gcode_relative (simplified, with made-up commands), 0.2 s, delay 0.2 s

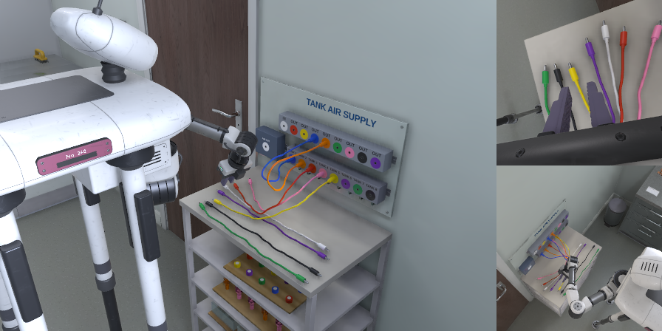R 614 162 117, 6 51 -86, 100 -10 1, 22. Base. Camera -256 -932 924, 59 66 -47, 75 -66 0

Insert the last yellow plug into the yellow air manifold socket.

G91 G1 X-2.7 Y12.8 Z-20.0 A0.0 B0.0 C3.2 S22.0
